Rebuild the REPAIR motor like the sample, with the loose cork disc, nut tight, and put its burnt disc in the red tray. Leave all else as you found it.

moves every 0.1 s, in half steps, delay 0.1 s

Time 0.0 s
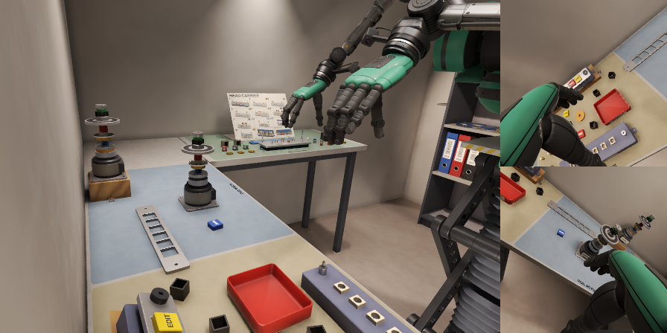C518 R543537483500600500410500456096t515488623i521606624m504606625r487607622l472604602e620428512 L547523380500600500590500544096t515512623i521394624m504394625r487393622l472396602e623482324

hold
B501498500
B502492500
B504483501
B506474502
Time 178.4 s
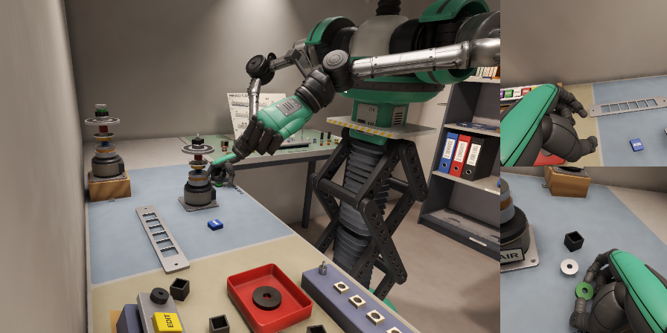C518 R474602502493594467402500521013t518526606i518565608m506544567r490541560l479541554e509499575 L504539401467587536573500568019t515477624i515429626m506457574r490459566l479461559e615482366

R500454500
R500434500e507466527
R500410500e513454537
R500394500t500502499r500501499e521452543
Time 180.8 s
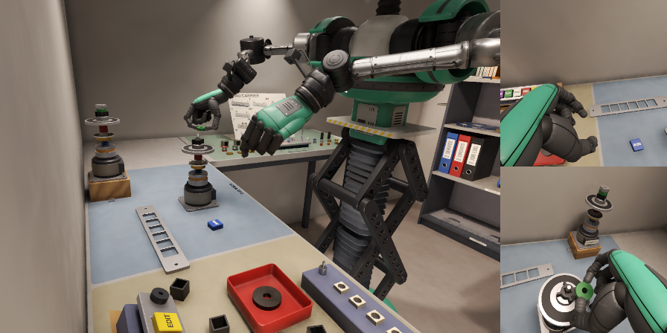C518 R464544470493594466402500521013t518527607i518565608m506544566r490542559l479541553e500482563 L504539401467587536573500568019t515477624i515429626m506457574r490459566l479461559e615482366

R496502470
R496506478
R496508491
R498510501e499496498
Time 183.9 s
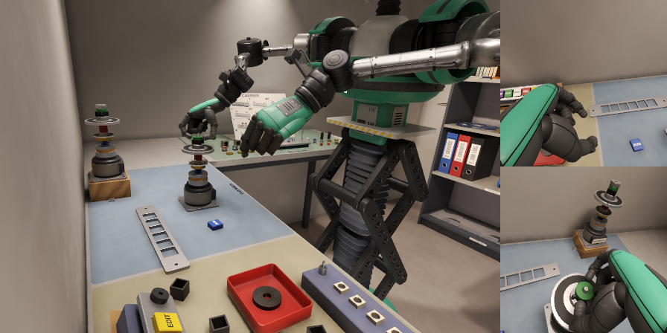C518 R462550465493594466402500521020t517522607i517571608m506544572r490540564l479540557e498484558 L504539401467587536573500568019t515477624i515429626m506457574r490459566l479461559e615482366

Rr500500502l500500502
R502498501m500500501
R501492502
R502484507l501499501
R501472511
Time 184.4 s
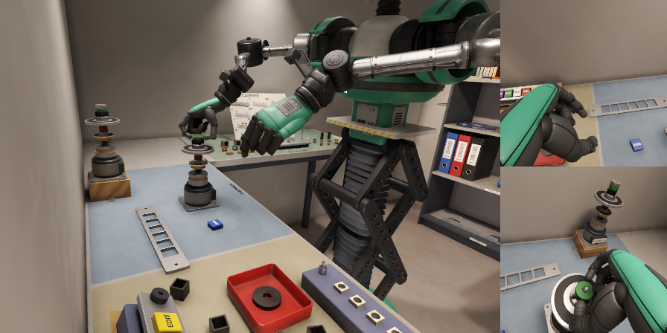C518 R462550465493594466402500521020t517522607i517571608m506544574r490540566l478540559e498483559 L504539401467587536573500568019t515477624i515429626m506457574r490459566l479461559e615482366

R502460515
R504458516
R503468513
R502480507
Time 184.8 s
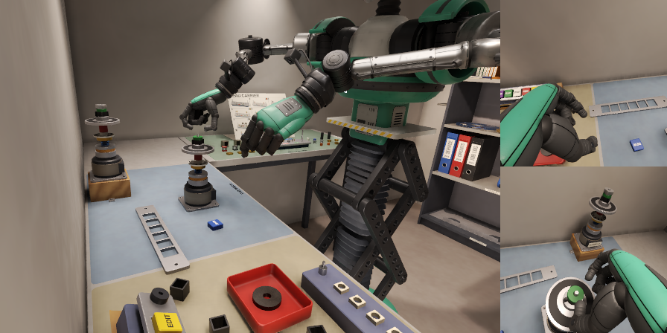C518 R463542468492594466402500521020t517522607i517572608m506544574r490540566l479539560e499481563 L504539401467587536573500568019t515477624i515429626m506457574r490459566l479461559e615482366

hold
hold
R500500500
hold
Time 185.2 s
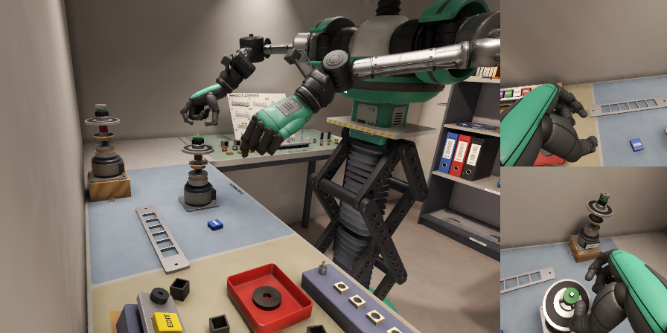C518 R463541468493594466402500521020t517522607i517572608m506544574r490540566l479539560e500480563 L504539401467587536573500568019t515477624i515429626m506457574r490459566l479461559e615482366

hold
Rt500498504i500504505m500500504
Rt501489513i501514514m499504522
Rt502477517i501526516m499526543
Rt498470512i504528509m500552545
Rt499477504i506516503m501556528
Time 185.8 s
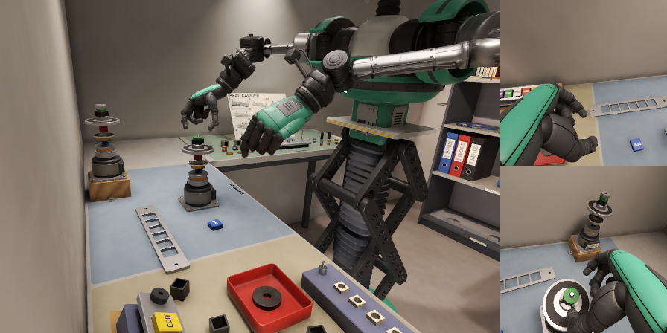C518 R463541468493594466402500521067t518501624i518598625m505566617r490540566l479539560e500480563 L504539401467587536573500568019t515477624i515429626m506457574r490459566l479461559e615482366

Rt498488499i506507499m501536507
Rt499495499i503502500m501518500
hold
hold
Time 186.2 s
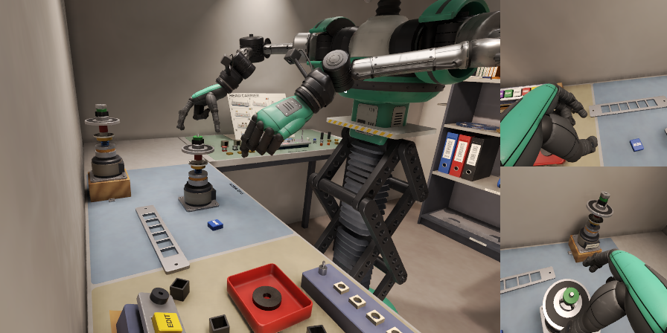C518 R463541468493594466402500521096t515488623i523606624m506606625r490540566l479539560e500480563 L504539401467587536573500568019t515477624i515429626m506457574r490459566l479461559e615482366

R501510511502492501500t500502501i500494501m500496500
R504526522506482502500t500508501i500489501m500490500
R508546539509470505500t500511501i500488500m500489499e521506545
R509560552511460505500t500514501i500489500m500489500e528506555
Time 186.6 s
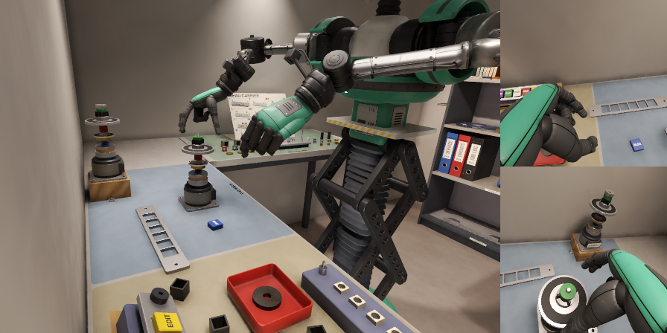C518 R464546472495595469401498510088t515493624i523595625m506598625r490540566l479539560e502481568 L504539401467587536573500568019t515477624i515429626m506457574r490459566l479461559e615482366

R510570563513454506500i500488500m500488500e535508561
R511576565513450506500i500487500m500488500e539510562
R511578565513448506500t500503498i500488500m500488500e537510554
R510578563515448506500t500508499i500490500m500488500e532508542
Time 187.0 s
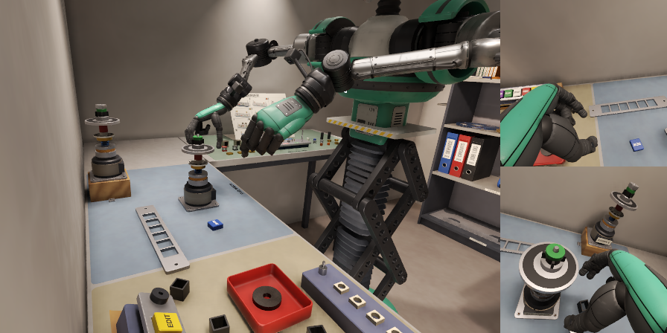C518 R466561485501597478403495476062t515504625i523580625m506583625r490540566l479539560e509483579 L504539401467587536573500568019t515477624i515429626m506457574r490459566l479461559e615482366

R509572550514448508500t500510500i500495500m500493500e522506527
R506568539515446506500t500512500i500496500m500495500
R504562524515446506500t500501500i500499500m500499500
R501556513515448506500t500504499i500496499m500496499r500500499l500500499
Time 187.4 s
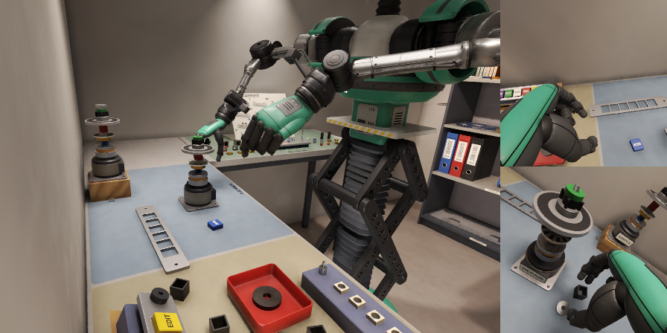C518 R467575494502599489419495441044t515516624i523574625m506575625r490540566l479539560e511484582 L504539401467587536573500568019t515477624i515429626m506457574r490459566l479461559e615482366

R499550502515450506500t500502500i501500500m500498500r499500500l499500500
R497544495513452506500t500505500r499500500l499500500e476502466
R496532493509462505500t500502500i500500501r500500501l500500501e481504472
R497522495507474504500t500506499i499497499m500497499r500500499l501500499e488506482
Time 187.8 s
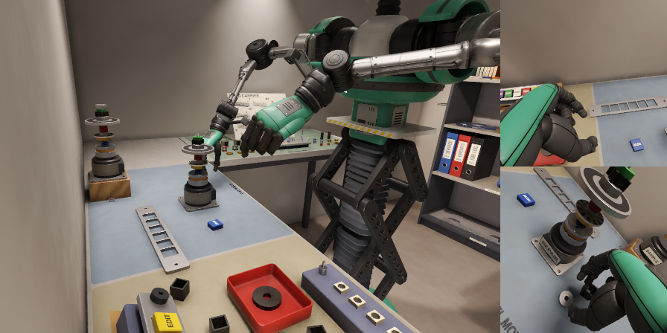C518 R467584494501600498442499418040t515518624i524573625m506573625r490540566l478539560e507484576 L504539401467587536573500568019t515477624i515429626m506457574r490459566l479461559e615482366

Rt500501500i500499500m500499500r501500500l501500500e496506493
Rt500501500i500501500m500501500
R500498500500500500500
hold
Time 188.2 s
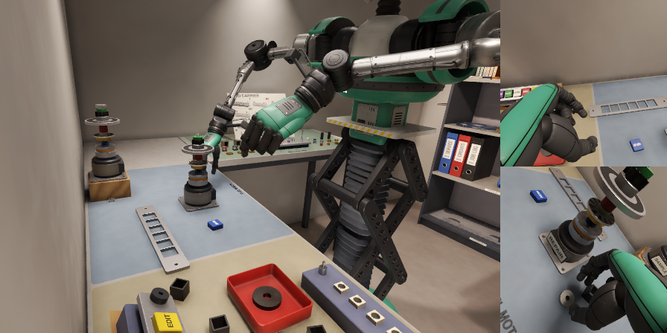C518 R466586494500600500447500415038t515520624i524572625m506573625r491540566l479539560e506485575 L504539401467587536573500568019t515477624i515429626m506457574r490459566l479461559e615482366

hold
R502518501
R501538502
R501548502
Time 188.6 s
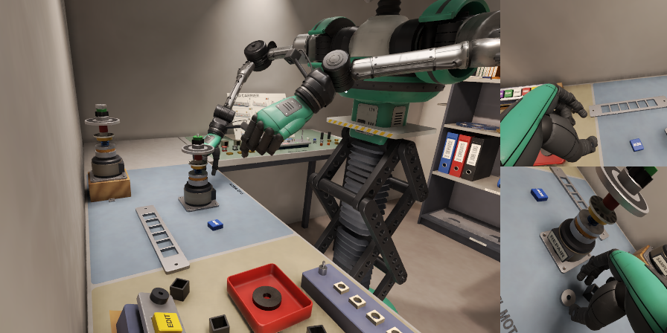C518 R467589494500600500447500415038t515520624i524573625m506574625r491540566l479539560e506487574 L504539401467587536573500568019t515477624i515429626m506457574r490459566l479461559e615482366

R499544502
R500534500
R500524500
R500512500
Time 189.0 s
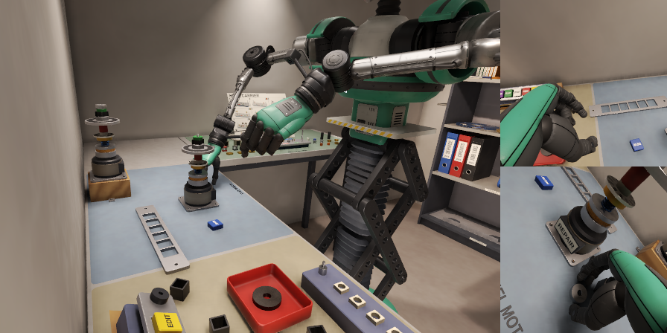C518 R467597495500600500447500415038t515520624i524573625m506574625r491540566l479539560e505492572 L504539401467587536573500568019t515477624i515429626m506457574r490459566l479461559e615482366

hold
Ri500501500
hold
Ri500502500
Rt500504500i500496500m500496500
hold
Rm500496500
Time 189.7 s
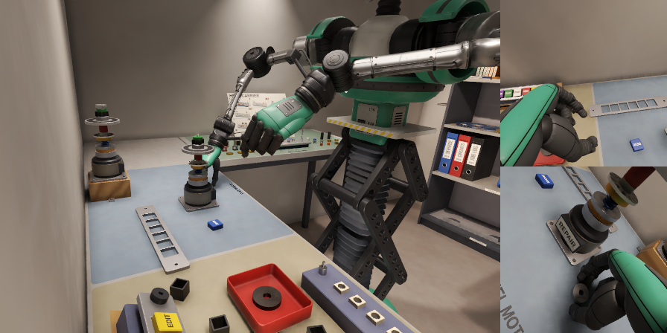C518 R467597494500600500447500415034t515522624i524570625m506571625r491540566l479539560e505492572 L504539401467587536573500568019t515477624i515429626m506457574r490459566l479461559e615482366

Rt500504500i500495500m500496500
Ri500496500m500496500
Rt500504500i500496500m500496500
Rt500504500i500495500m500496500
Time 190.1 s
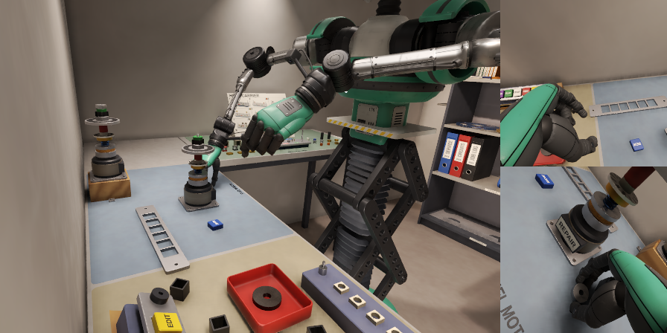C518 R467597494500600500447500415027t515524624i524566625m506566625r491540566l479539560e505492572 L504539401467587536573500568019t515477624i515429626m506457574r490459566l479461559e615482366

Rt500505500i500495500m500495500
Rt500501500i500495500m500500501
Rt500505499i500499499m500499499
Rt501511497i499497498m500497498r499500498l500501498
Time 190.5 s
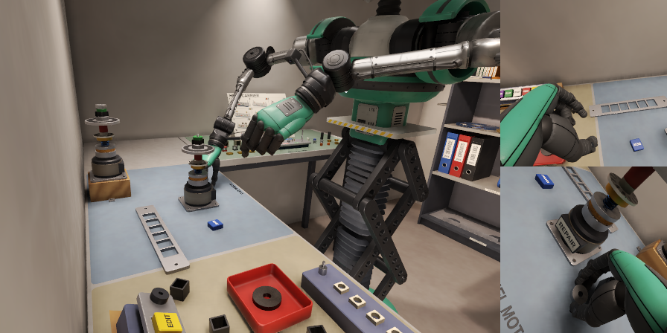C518 R467597494500600500447500415025t515524625i524563626m506564626r491540566l479539560e505492572 L504539401467587536573500568019t515477624i515429626m506457574r490459566l479461559e615482366

Rt501517496i499495498m500494497r500500497l501500497
Rl501500497
Ri499494499r500500497l501500497
Ri499493498m500494498r500500497
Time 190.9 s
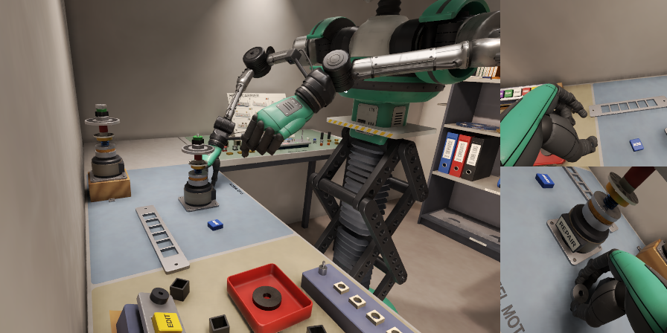C518 R467597495500600500447500415023t515526624i524563625m506564625r491540563l479539556e505492572 L504539401467587536573500568019t515477624i515429626m506457574r490459566l479461559e615482366

Rl500500498
Rr500500497l500500498
hold
Rr500501497l500501498
hold
R500496500
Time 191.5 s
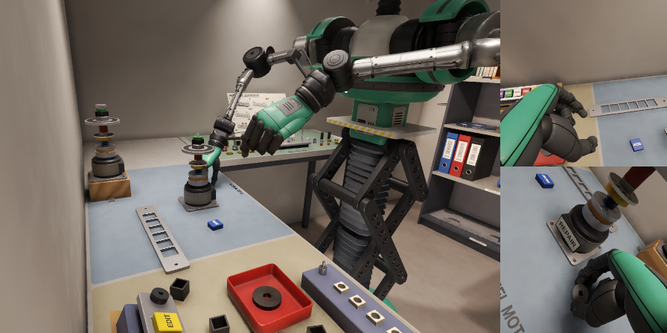C518 R467597494500600500447500415023t515526624i524563625m507564625r491540558l479540553e505492572 L504539401467587536573500568019t515477624i515429626m506457574r490459566l479461559e615482366

R500488500r499501498l500501499
R498468499
R500446500
R502438501500492500500
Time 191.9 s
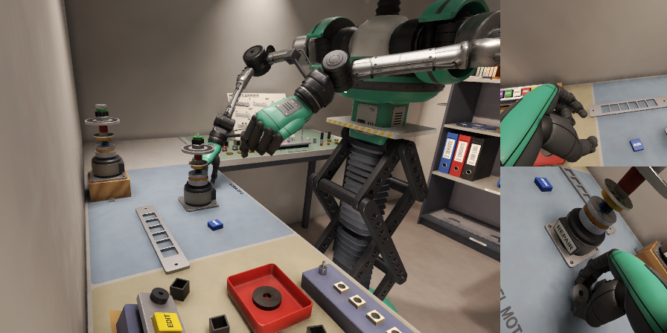C518 R466591494499600500447500415022t515526624i524563625m507564625r490541556l478541552e506489574 L504539401467587536573500568019t515477624i515429626m506457574r490459566l479461559e615482366

R504444501501482498500t502514497r500502499l500501499
R500450500501476498500
R498452499500474500500
R498452499500468500500
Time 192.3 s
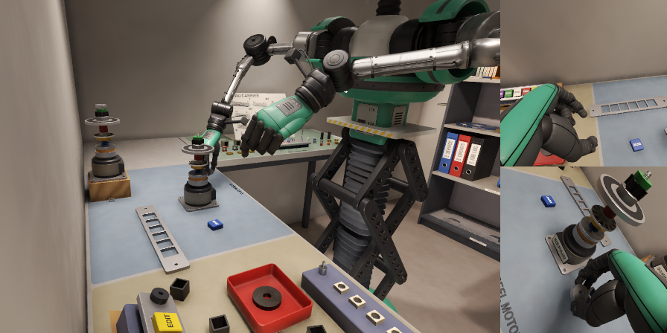C518 R467581495500600500459500409023t515526624i524563625m507564625r490543556l478542551e505477573 L504539401467587536573500568019t515477624i515429626m506457574r490459566l479461559e615482366

R500450500500460500500
R502448499500456500500
R502444501500450500500e516524523
R500432500500440500500e508514510
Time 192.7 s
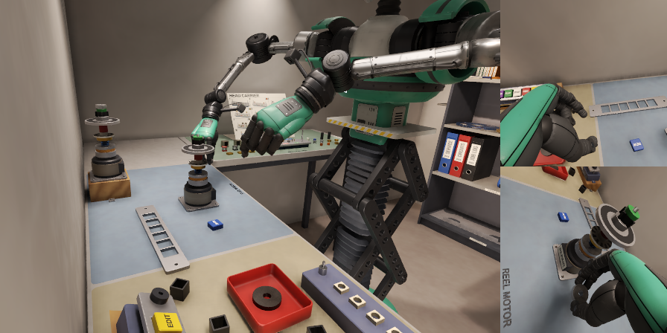C518 R467570494499600501487500401023t515526624i524563625m507564625r490543556l478542551e508479578 L504539401467587536573500568019t515477624i515429626m506457574r490459566l479461559e615482366

R499418502498428499500e499502498
R501410498498422499500e485488479
R501412498501422498500
R499418496502424499500
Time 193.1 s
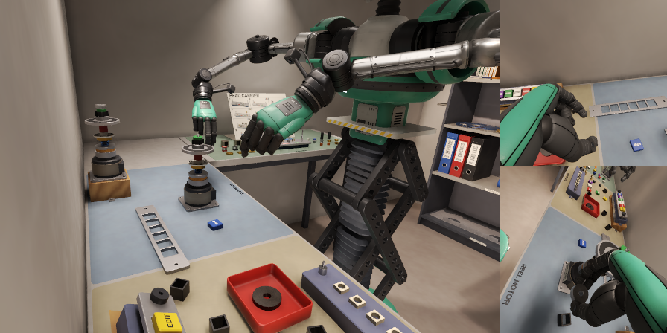C518 R467554495499600499538500407023t515526624i524563625m507564625r490543556l478542551e506478576 L504539401467587536573500568019t515477624i515429626m506457574r490459566l479461559e615483366

R497422489502424501500
R497436474500422500500
R496452455500422500500e458484402
R494472432502422501500e459488375
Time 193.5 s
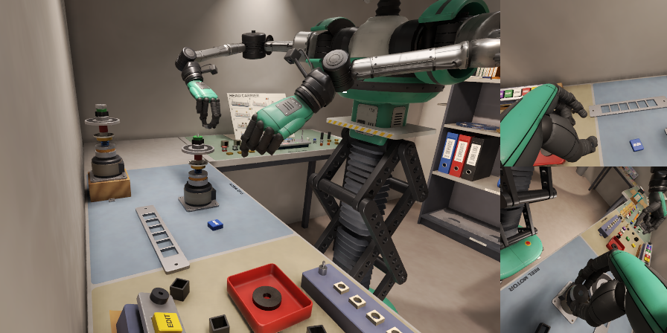C518 R466540490500600499580499440023t515526624i524563625m507564625r490543556l478542551e499476562 L504539401467587536573500568019t515477624i515429626m506457574r490459566l479461559e615482366

R492486417504424501500t503514496e464498351
R492500407504424501500e477512334
R491504404502426501500e499514328
R492502409500432500500
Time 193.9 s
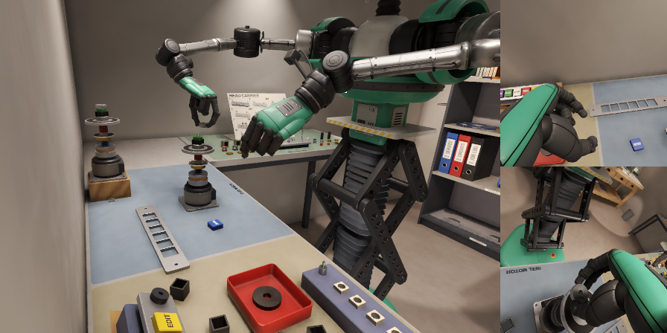C518 R465539472500600500599500488022t516526624i524563625m507564625r490543556l478542551e495477530 L504539401467587536573500568019t515477624i515429626m506457574r490459566l479461559e615482366

R494500422499442502500
R497502443499456502500
R497500466501472502500
R498502485501486502500
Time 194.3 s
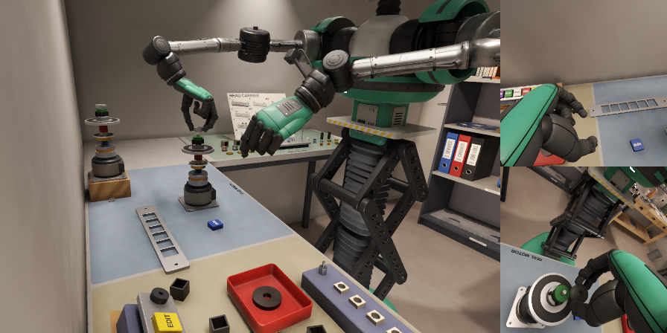C518 R464539460501600499598499519022t517526624i524563625m507564625r490543556l478542551e501480507 L504539401467587536573500568019t515477624i515429626m506457574r490459566l479461559e615482366

hold
hold
hold
R497498510t500514497
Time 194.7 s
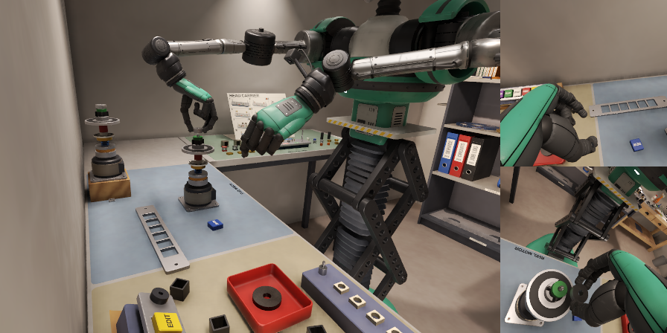C518 R464539459500600500597500523022t517526624i524563625m507564625r490543556l478542551e505482499 L504539401467587536573500568019t515477624i515429626m506457574r490459566l479461559e615482366

R495498517
R493498527
R492500531
R493502527
